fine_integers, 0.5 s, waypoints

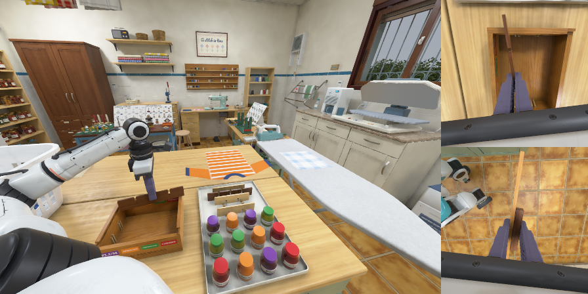R 339 -300 296, 0 -1 -100, 73 -69 0, 19. L 250 548 145, 0 0 -100, -41 -91 0, 4. Base. Head 46 25. Camera 134 66 539, 63 65 -42, 72 -70 0
33864,-30016,29598,28803,12425,-34,1924,24966,54766,14535,30717,-6535,-37,402,0,0,0,7977,4295

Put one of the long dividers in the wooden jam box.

33867,-30010,29642,28795,12430,-23,0,22294,55440,14502,30844,-5939,-31,0,-1,2,1,7952,4303
